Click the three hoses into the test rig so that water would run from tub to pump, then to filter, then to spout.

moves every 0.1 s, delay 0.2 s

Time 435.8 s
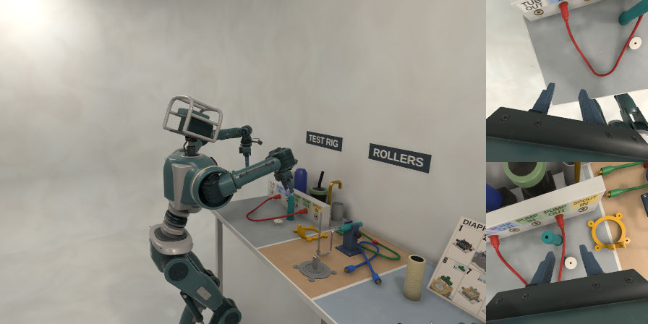C513 R567625643538591516539500408048e548565557 L509611706503600505500505400046e436572724

R491474449499507501500 L493495516501505505500e498496499
R493479457498506501500 L494495513501504504500
R496485469498504501500 L496497509501503503500
R498491483499503501500 L498498505
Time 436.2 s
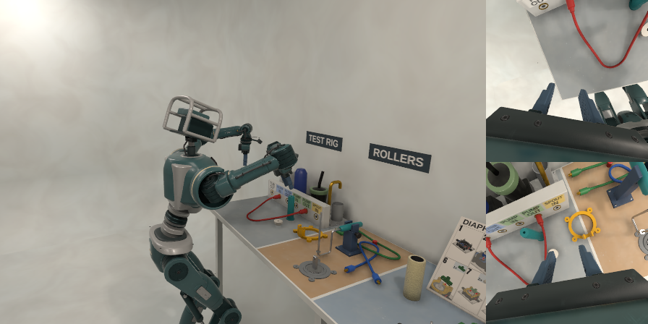C513 R563613618538592512529500404045e544559537 L506609714494600506492505400046e436571724

hold
R500499499 L500500501
hold
hold
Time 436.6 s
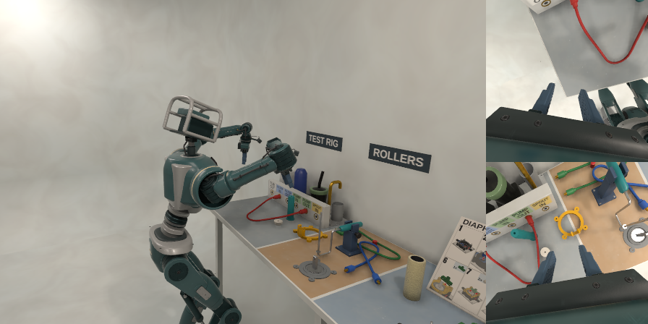C513 R562610614538592510526500403045e543559534 L505608715493600506490506401046e436571724

B501499499
B502497494
B504492487
B507487480
B509483474
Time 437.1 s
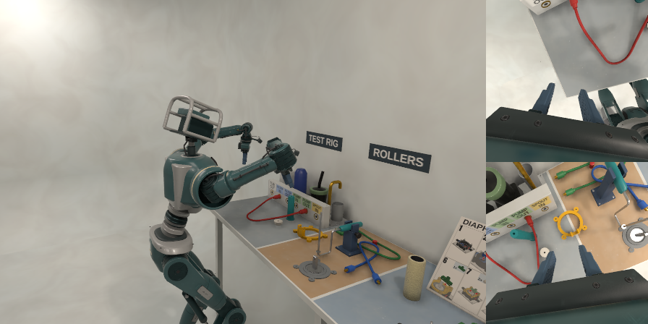C513 R564610611538592509524499403045e543559531 L509609713494600506489506401046e440571723

B511480468
B513476462
B514473457
B516470452
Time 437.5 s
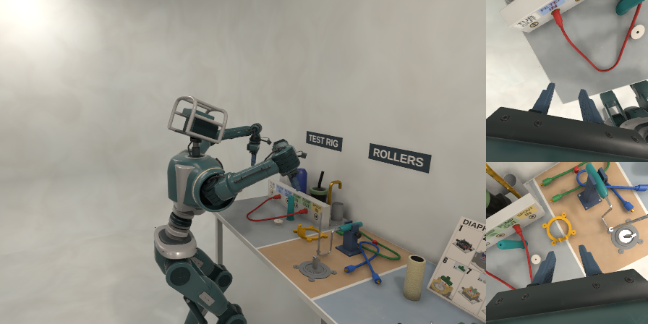C513 R572610596538592506517500401045e545559516 L525608703494600507481506402046e460571717

B517467448
B518465445
B518463442
B519462440
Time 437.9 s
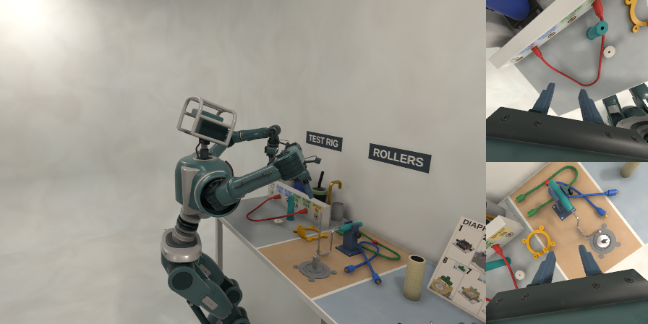C513 R583610567539592500502500400045e544559491 L552609680495600508466506406046e491571702

B519461439
B520461439
B519461439
B519461440
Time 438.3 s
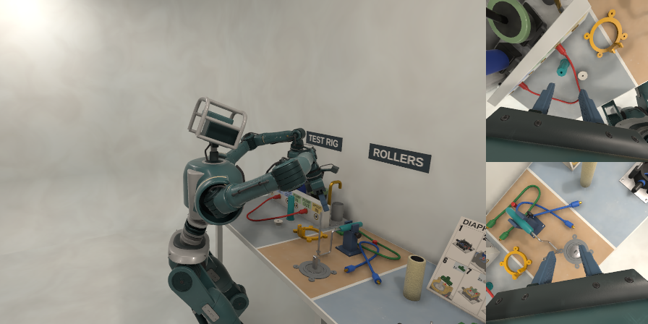C513 R590610530538592493484500401045e538559462 L580609646497600509450506414046e525571679

R499500500 B519463441
B518465444
B517467447
L499500501500500500500 B516469451
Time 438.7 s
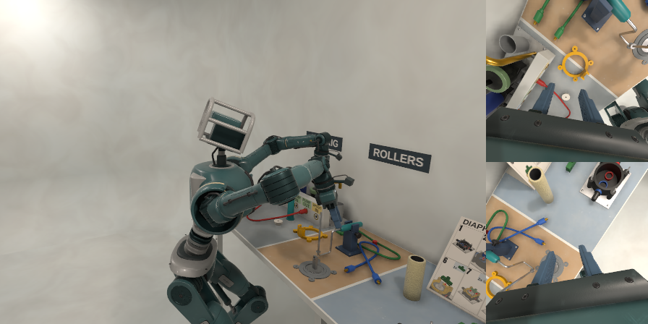C513 R590611493536592487466500406045e527559435 L602608608498600509435506424046e553571652

B515472456
B513475461
B511479466
B509483473
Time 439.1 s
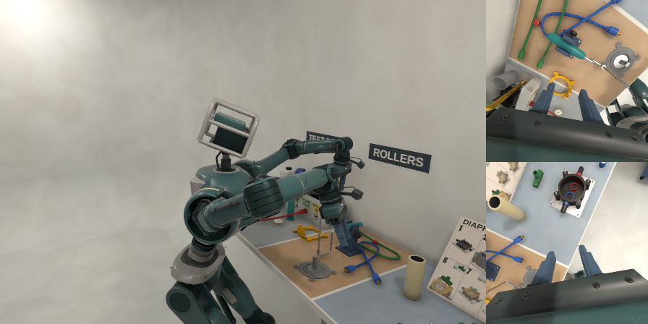C513 R586611463534592482453500412045e516559416 L614608576499600510425506434046e571571627

B507487479
B505491486
B503495492
hold
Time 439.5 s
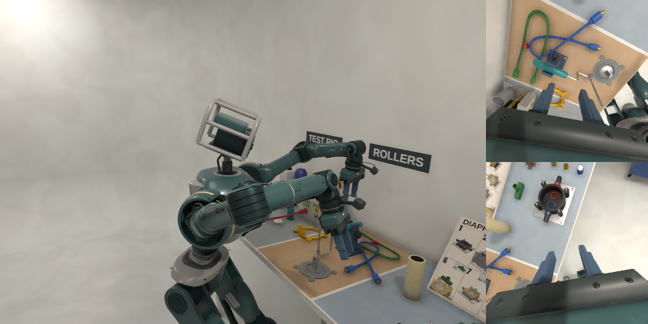C513 R582611448533592479446500416045e509559408 L618608558500600510420506440046e578571615

hold
hold
hold
hold
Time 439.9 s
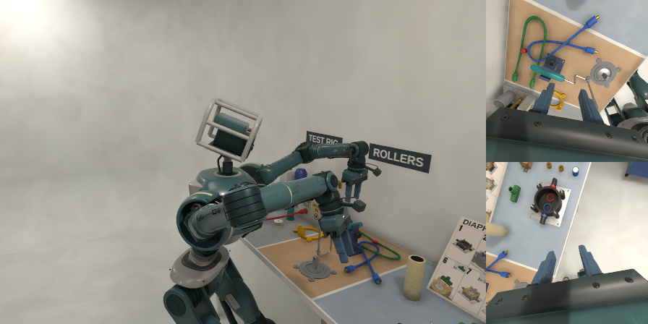C513 R581610446532592479446500416045e509559407 L619608557500600509420506441046e579571614

R498503503500501500500 L503505507501501500500
R495506507500502500500 L508511516502502501500
R492510513500504501500 L514520529503503502500
R490513518501506501500 L519527539504504502500
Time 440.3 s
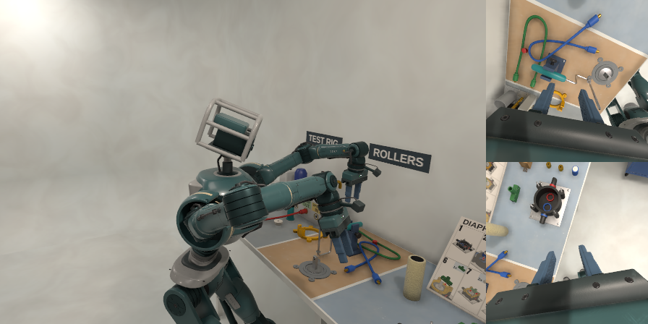C513 R580612448532592478444500417045e509559408 L620611560500599511419506442046e579572615

R488516521501506501500 L522532545504505502500
R487517522501506500500 L523532546505505502500
R486518522501507500500 L523533548505505502500
R487518522501507501500 L523533548505505502500e496511509
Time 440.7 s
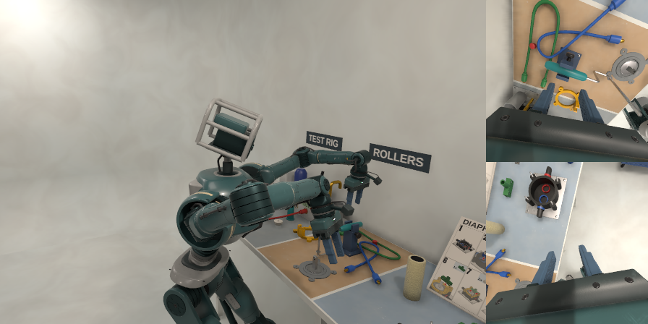C513 R575618456529593476437500422045e514558411 L629623578497599517415506448046e577579621

R487517522501507501500 L524533549506505501500e497508506
R487517522501507501500 L524533548506506501500
R486517522501507501500 L523533548506506501500
R487517522501506501500e516496517 L523532547505505501500
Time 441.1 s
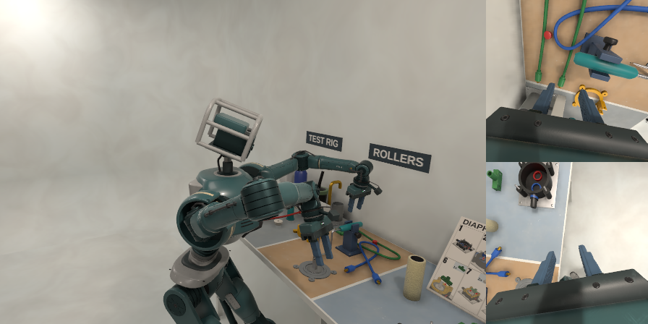C513 R569626466526593475429500430045e520557416 L639638599496597525411507456046e576584624

R487516521501506501500e516497518 L523531545505505501500
R488515519501506500500 L522528542505505501500
R491511515501504500500 L517521531504504500500
R495507510500503500500 L511513519503502499500
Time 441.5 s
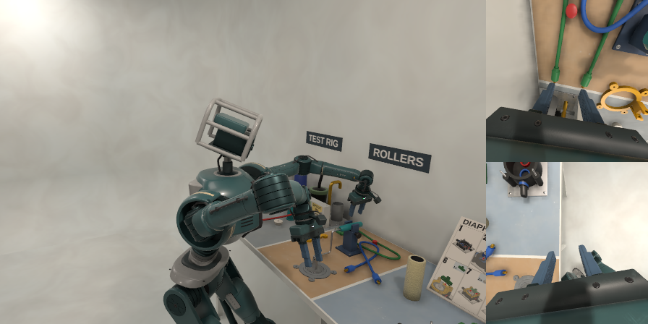C513 R563633475522594473423500437045e527557423 L648652619495595532407507463046e578589621

R497503505 L506506508
R499501501 L503502502
hold
hold
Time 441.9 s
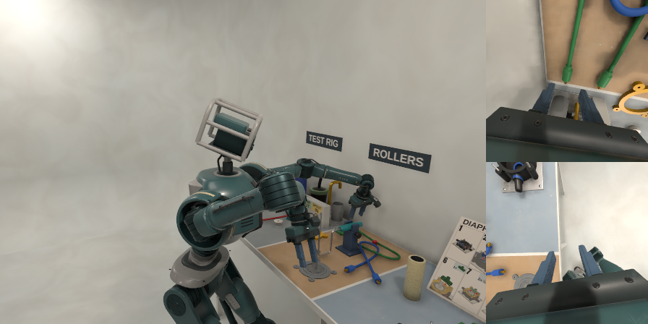C513 R562635478521594473421500439045e529557426 L651655624496594534407509465046e580591620

hold
hold
L499509503
L499520506
L500532509
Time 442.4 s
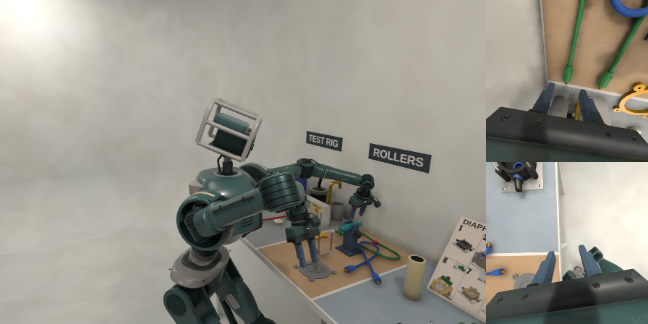C513 R562635477521594473421500439045e529557426 L651657625496594534407509465046e580591620

L500538510500501500500
L500536511
L500528510
L500519506
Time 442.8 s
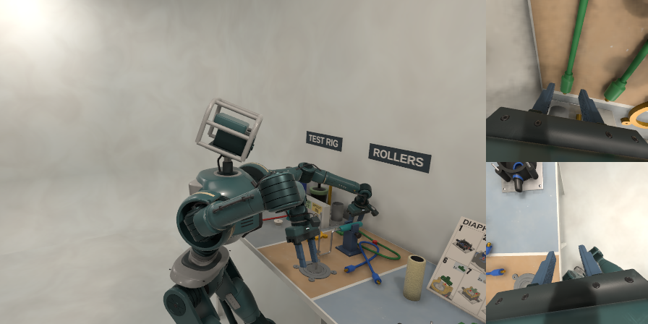C513 R562635477521594473421500439045e529557426 L650672629496594534407509465046e581598618

L499512504
hold
R501501501 L500507502501500500460
L500507502501500500460
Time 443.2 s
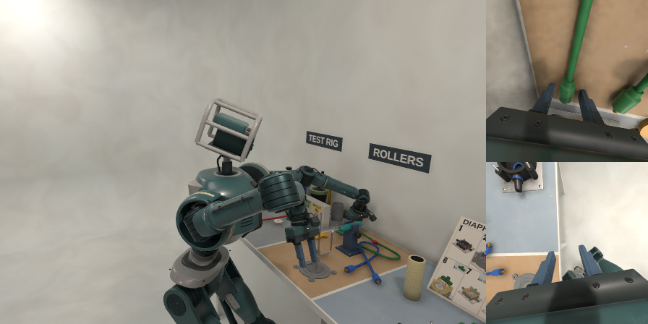C513 R562635477522594473421500439045e529557426 L650676630496594534407509465046e581600617

L500507502501500499460
R502500501500500501500 L504506504500500498463
R502500501
hold
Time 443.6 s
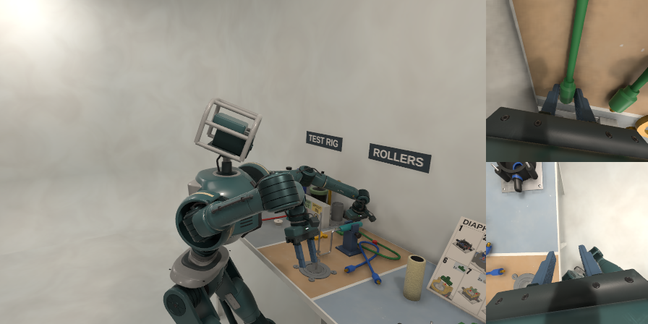C513 R562635477521594473421500439045e529557426 L649676630495594534407507465025e581600617

hold
hold
L501500502
L501494502
L499481499500501500500
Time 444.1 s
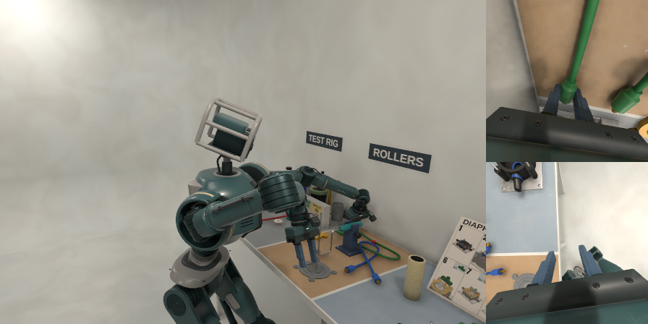C513 R562635477521594473421500439045e529557426 L650676630496594534407508465024e581600618

L498469494500501500500
L499461489500503500500
L501457485500504500500
L503454481500505501500
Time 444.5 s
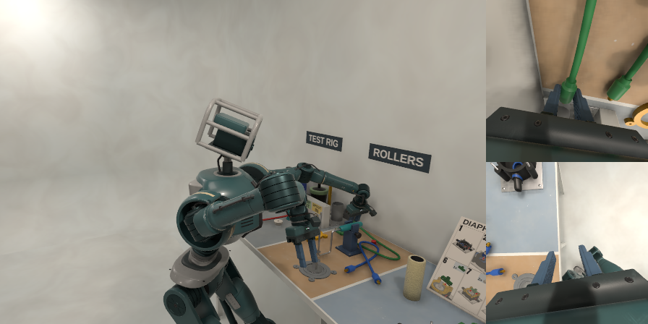C513 R562635478521594473421500439045e529557426 L650665628497594534406509468024e579595621

L504453478500506501500e501478495
L504453477501507500500e502478494
L504453478501508500500
L504453476501509501500
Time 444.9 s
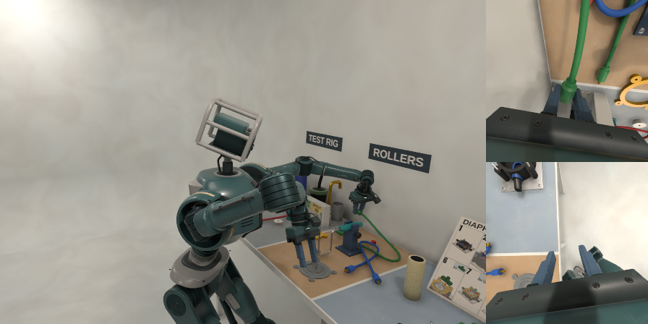C513 R562635477521594473421500439045e529557426 L651644620500594535403509476024e579586621

L504454474503510501500
L504455473504512500500
L504455472505513500500
L504456472506514500500
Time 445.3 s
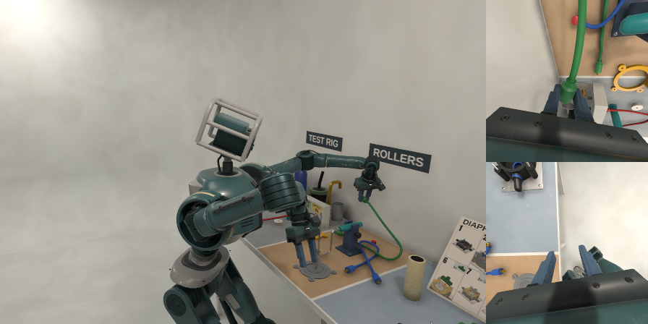C513 R562635477521594473421500439045e529557426 L653624609506592538401509492024e580578616

L504456471506514500500
L504456472506514499500
L505457473506514499500
L505458476507514498500
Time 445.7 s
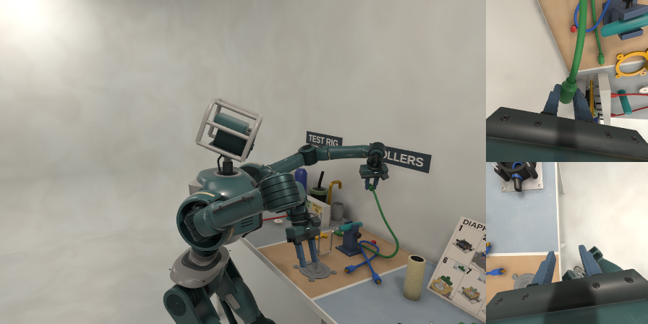C513 R562635478521594473421500439045e529557426 L655605596515589544401509514024e582570608

L504459479508514498500
L504460480509514497500
L505461481509514496500
L505461481509514495500
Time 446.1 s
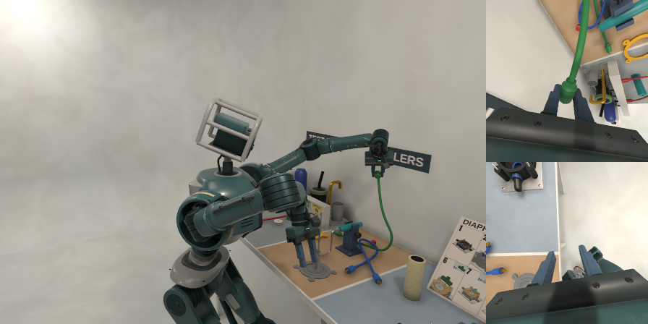C513 R562635478521594473421500439045e529557426 L657587587527582550407509536024e582562600

L504460481509514495500
L504460480508515495500
L505460480508515494500
L505460482508514493500
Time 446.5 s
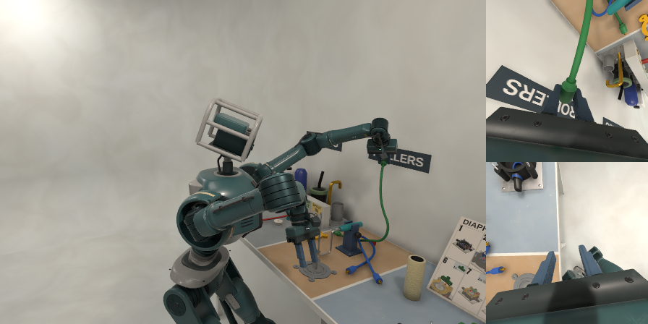C513 R562635478521594473421500439045e529557426 L660570578544573552418509557024e580555594

L504461484507513493500
L503461489507511494500
L503462493507509494500
L502463496507509493500
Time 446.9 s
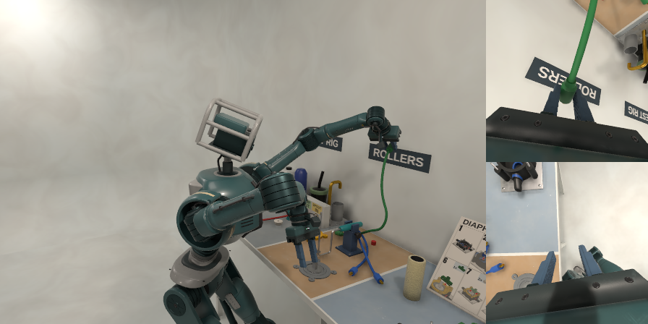C513 R562635478521594473421500439045e529557426 L662552571560562550431509572024e577549590

L502463498507508493500
L502463498507508493500
L502462497507508493500
L501463498507508493500
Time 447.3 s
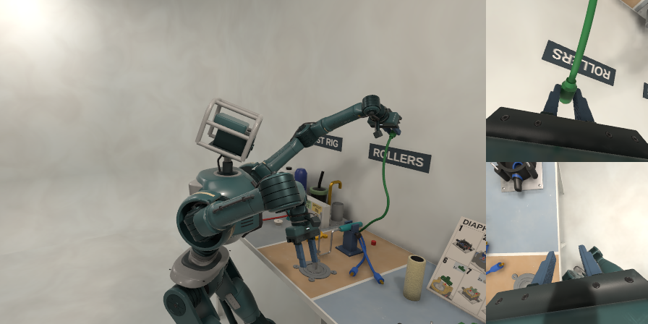C513 R562635478521594473421500439045e529557426 L663536570572550547442507581024e574545588

L501462498506508492500
L502462497506509492500
L502462497506509492500
L501463497505508492500
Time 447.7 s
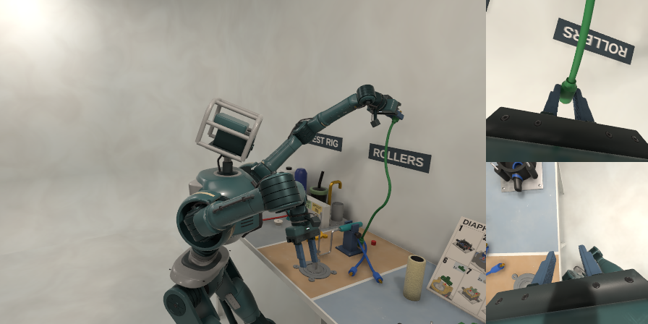C513 R562635478521594473421500439045e529557426 L663520569583538542453504588024e571541587

L501462497505508491500
L501463497505508491500
L501467497504508492500
L500475498503506494500
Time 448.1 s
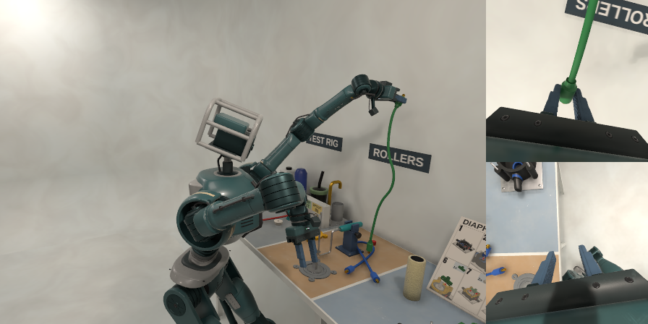C513 R562635478521594473421500439045e529557426 L664504567591524534465502594024e568539585

L500483498502504496500
L500492499
hold
hold
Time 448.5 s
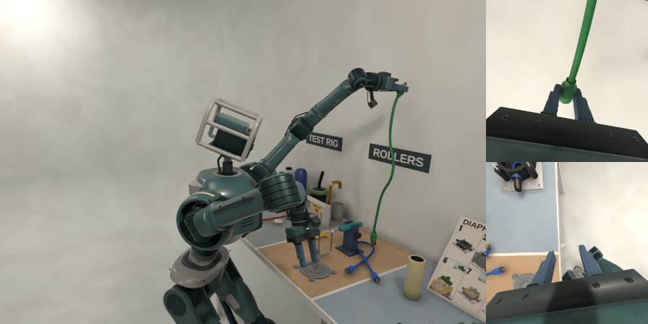C513 R562635478521594473421500439045e529557426 L664496566594517528472501596024e567538583

hold
L500500500
hold
hold
